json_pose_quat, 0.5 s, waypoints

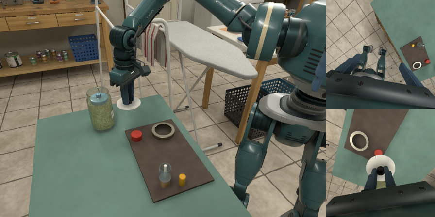R 270 -582 191, 1 -1 -100, 100 -5 1, 20. L 350 -44 402, 0 0 -100, 0 -100 0, 110. Base. Camera 794 -226 598, -75 -32 -58, -40 92 1
{"right": {"position": [0.270, -0.582, 0.191], "rotation": [0.006, 0.724, 0.690, 0.000], "gripper": 0.020}, "left": {"position": [0.350, -0.044, 0.402], "rotation": [0.001, 1.000, 0.000, 0.000], "gripper": 0.110}, "base": [0.000, 0.000, 0.000]}

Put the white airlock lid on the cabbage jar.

{"right": {"position": [0.248, -0.706, 0.216], "rotation": [0.002, 0.724, 0.690, -0.004], "gripper": 0.000}}
